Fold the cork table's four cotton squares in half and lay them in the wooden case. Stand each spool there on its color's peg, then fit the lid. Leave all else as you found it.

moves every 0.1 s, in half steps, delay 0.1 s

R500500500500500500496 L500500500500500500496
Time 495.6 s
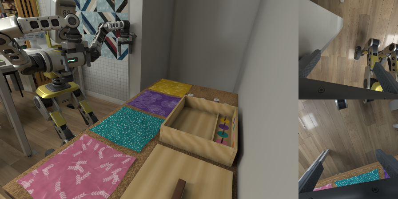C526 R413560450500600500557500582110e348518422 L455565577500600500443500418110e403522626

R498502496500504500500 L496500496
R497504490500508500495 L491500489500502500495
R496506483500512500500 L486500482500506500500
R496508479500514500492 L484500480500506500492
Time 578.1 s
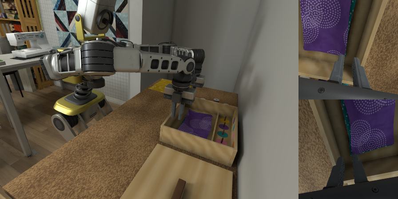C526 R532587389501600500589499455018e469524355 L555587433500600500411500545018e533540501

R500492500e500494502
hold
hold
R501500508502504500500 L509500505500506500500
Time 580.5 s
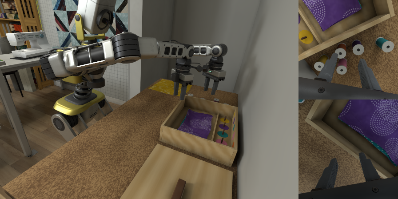C526 R540584427500600500542500409045e483522384 L585584448500600500458500591044e532538496

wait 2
B500500505
B500500518
B500500532
R500500504 L502500504 B500500536
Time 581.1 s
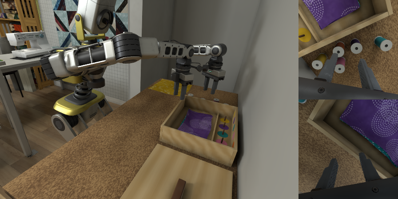C526 R541584430500600500544500410045e485522385 L585584451500600500456500590044e532538499

B500500526
hold
R500500496 L499500494 B500500501
B500500501
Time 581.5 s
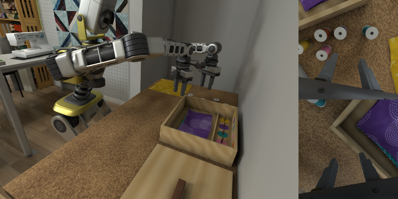C526 R543584439500600500551500414045e490522390 L585584464500600500449500586044e528538507

B500500504
B500500506
B500500507
B500500508
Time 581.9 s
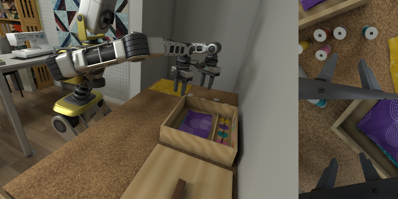C526 R543584440500600500552500414045e490522390 L585584465500600500449500586044e528538508

B500500510
B500500512
B500500513
B500500513
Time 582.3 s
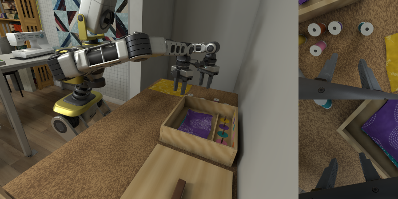C526 R543584443500600500554500416045e492522392 L585584470500600500446500584044e526538511

B500500514
B500500515
B500500516
B500500517
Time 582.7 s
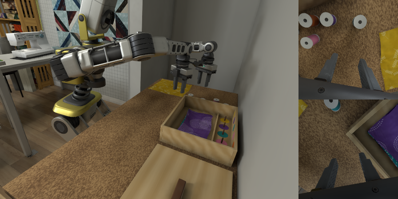C526 R544584448500600500558500418045e495522395 L584584477500600500442500582044e524538515

B500500517
B500500517
B500500518
B500500518
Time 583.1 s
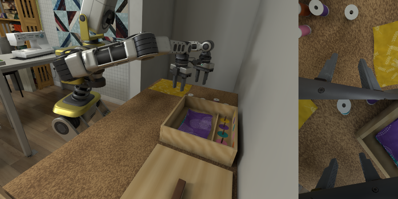C526 R544584455500600500562500421045e498522399 L583584485500600500438500579044e520538520

B500500518
B500500517
B500500517
B500500517
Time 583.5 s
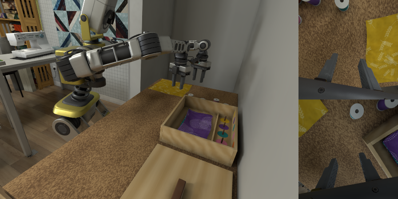C526 R544584461500600500566500425045e501522403 L581584493500600500434500575044e517538525

B500500516
B500500515
B500500514
B500500514
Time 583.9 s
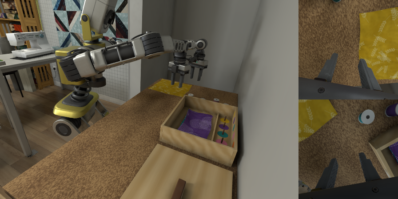C526 R543584467500600500569500428045e503522407 L579584501500600500431500572044e513538529

B500500513
B500500511
B500500510
B500500509
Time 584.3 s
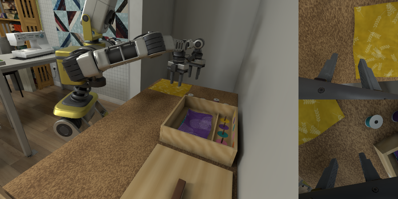C526 R543584471500600500572500431045e505522410 L577584507500600500428500569044e510538533

B500500507
B500500505
B500500504
B500500503
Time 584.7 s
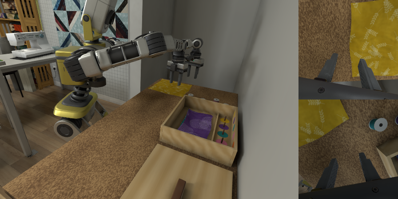C526 R542584474500600500574500432045e506522412 L576584510500600500426500568044e509538535

hold
hold
hold
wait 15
Le500490500
